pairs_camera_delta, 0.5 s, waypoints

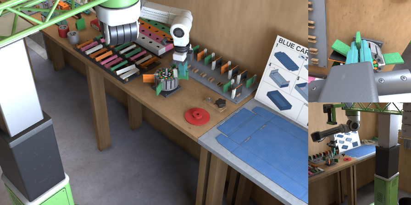R 126 -133 1754, 9 73 68, -41 65 -64, 7. Base. Camera 1161, -1 -76 -65

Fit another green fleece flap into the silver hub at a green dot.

position x=+2 y=+4 z=+5 rotation rx=-0.8 ry=-1.0 rz=+0.9 grip=-7 | base forward=+0 left=+0 turn_left=+0.0
